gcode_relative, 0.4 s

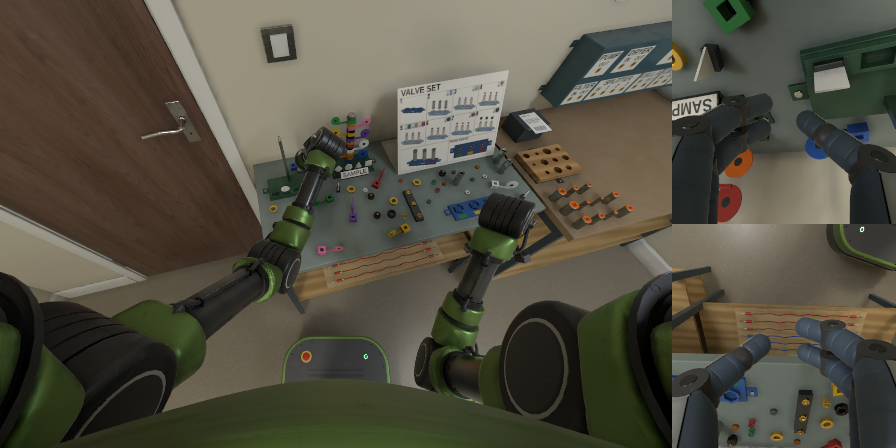R 383 -392 915, 0 0 -100, -37 93 0, 20, tips 0 -19 145, 12 18 147, -12 18 147. L 705 69 853, 34 -10 -93, 11 99 -7, 19, tips 0 19 145, 12 -17 146, -12 -17 146. Base. Head 0 60. Camera 100 -1 1551, 50 0 -87, 0 -100 0

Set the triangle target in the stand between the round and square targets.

T1 G91 G1 X0.0 Y0.0 Z0.0 A0.0 B0.0 C0.0 S20.4
T2 G91 G1 X7.0 Y-23.7 Z8.7 A-24.9 B2.4 C34.7 S19.2
